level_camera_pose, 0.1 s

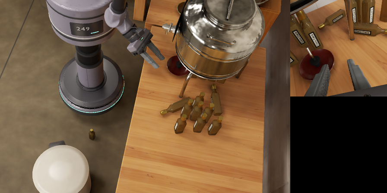R 166 1272 826, 70 60 -39, -50 2 -87, 37. Camera 2298, 8 89 46, 100 -9 0
R541818456570560461450502413037

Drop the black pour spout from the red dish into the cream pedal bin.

R548817463583547471467502406037
